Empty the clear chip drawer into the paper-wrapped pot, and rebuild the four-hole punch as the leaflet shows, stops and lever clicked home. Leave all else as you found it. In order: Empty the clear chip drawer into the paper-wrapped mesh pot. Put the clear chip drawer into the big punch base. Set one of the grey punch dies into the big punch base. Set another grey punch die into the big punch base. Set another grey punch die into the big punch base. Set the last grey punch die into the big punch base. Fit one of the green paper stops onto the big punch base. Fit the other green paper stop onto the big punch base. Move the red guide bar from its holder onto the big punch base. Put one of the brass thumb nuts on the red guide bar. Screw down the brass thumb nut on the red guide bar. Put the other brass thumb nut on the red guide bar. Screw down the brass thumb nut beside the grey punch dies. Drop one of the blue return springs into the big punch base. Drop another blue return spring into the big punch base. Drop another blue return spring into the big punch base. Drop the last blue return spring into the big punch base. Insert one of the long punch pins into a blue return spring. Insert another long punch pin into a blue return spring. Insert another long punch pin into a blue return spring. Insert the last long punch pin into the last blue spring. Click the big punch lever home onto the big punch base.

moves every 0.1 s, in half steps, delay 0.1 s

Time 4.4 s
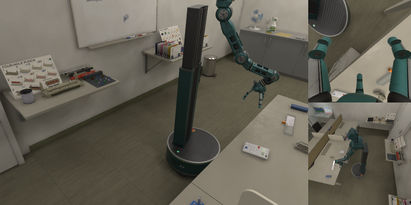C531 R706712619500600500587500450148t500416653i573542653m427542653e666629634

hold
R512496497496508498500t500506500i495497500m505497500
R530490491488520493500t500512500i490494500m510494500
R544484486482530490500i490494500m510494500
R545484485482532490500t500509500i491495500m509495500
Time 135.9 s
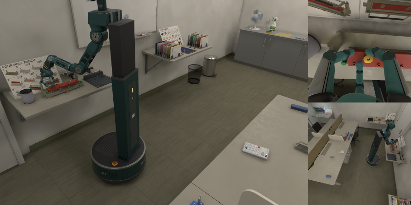C531 R279714674498600501594501535039t500475653i530517654m479512652e358670662

R560506502
R550504508i489494498
R523500507i489494497m499501500
Ri496498499
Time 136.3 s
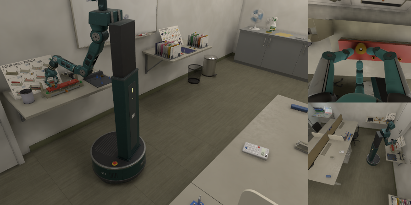C531 R287715674500600500594500535035t500474652i523513653m478513652e365674662

Ri500500499
Ri502501500
hold
hold
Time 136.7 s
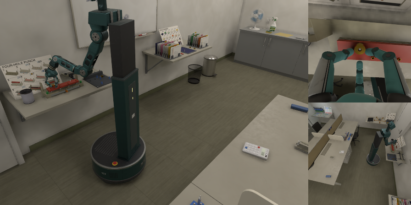C531 R287715675500600500594500535036t500474652i523513652m477513652e364674662

R502498499
hold
hold
R510500520
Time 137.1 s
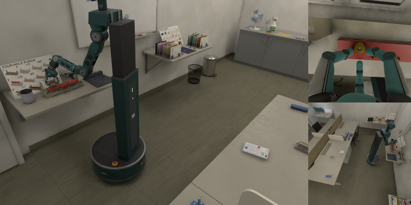C531 R287715675500600500594500535036t500474652i523513652m477513652e365674662

R516498537
R502498548
R479500556t500506499
R459502547t500512497
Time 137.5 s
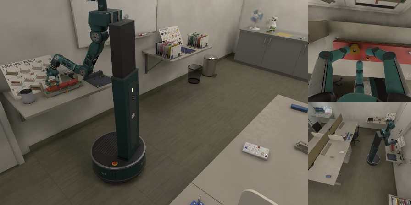C531 R285715683500600500593500536040t500468654i523513652m477513652e363672666

R453502523t500513497
R452500488t500505498
R460498459t500499500
R469498437m505497499
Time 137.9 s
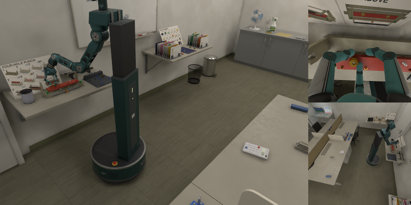C531 R280715683501600500593499536042t500476651i523513652m467519654e356667667

R485502436m512493497
R516504452t500499501m511494498
R544500469m503498500
R559504488t500498501i498499500m499500500
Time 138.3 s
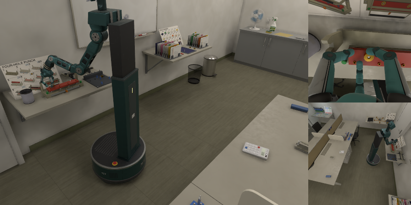C531 R281714673499600501594501535042t500474653i533519654m479512652e359671662

R569508504
R548502526i487493498
R522500545
R492502555i498499500
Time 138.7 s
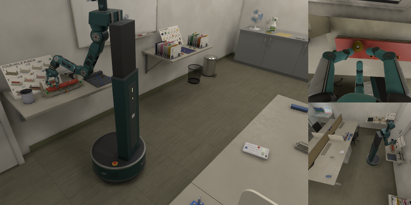C531 R289715677500600499593501536038t500469654i521512652m477513652e366674663

R474502559t500503499i501501500
R458502553t500509497
R454502525t500512497
R452498488t500505499
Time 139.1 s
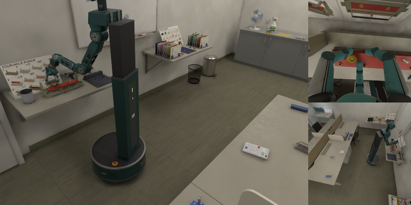C531 R282715685501600499594500535036t500474652i522513653m477514652e359669668

R459498458t500500501
R469498437t500498501m505497499
R485500436m512493497
R519502452m511494497
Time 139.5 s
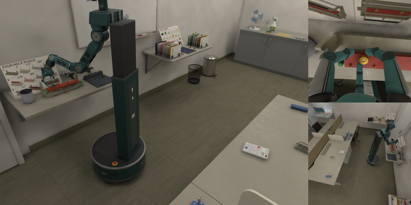C531 R277715675500600500594500535037t500475653i523513653m475514653e356668664

R546500471m503498500
R560504490t500498500m500500501
R567508505i491495498m498501501
R545502526i488493497
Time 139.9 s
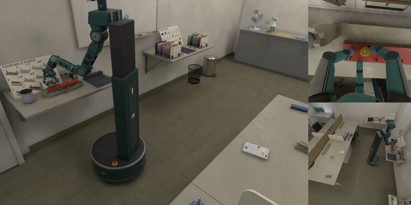C531 R288715674500600500594500535037t500474653i525514653m478513653e364674662

R522500545
R492502555i499499500
R474502559i501501500
R458502553t500509498
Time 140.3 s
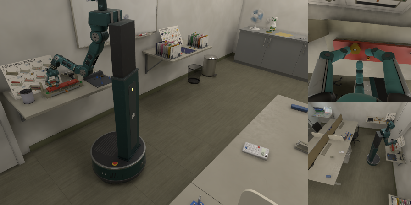C531 R285715683500600500593500536039t500467654i522513652m478513653e363672665

R454502525t500512497
R451498486t500505499
R459498458t500501500
R473498439t500498500
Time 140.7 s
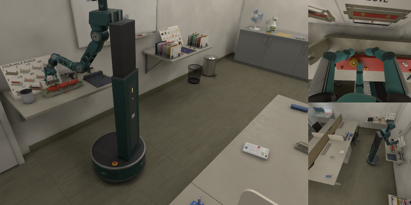C531 R280715683502600500593498536042t500476652i523513652m468519655e356667667

R490500440500500504500t500498500m511494497
R518504477501488502500m511493496
R535502511500468500500m504498498
R531500523499438498500m500500501
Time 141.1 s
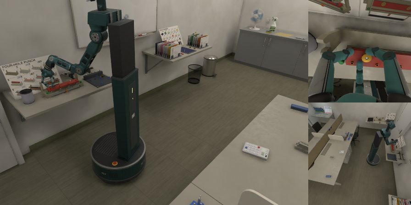C531 R280716677500600501589500545035t500474652i523514652m479512651e359670665

R518500513499412498500m498501501
R500500504498400501500
R496502498500402500500
R496500498500434500500
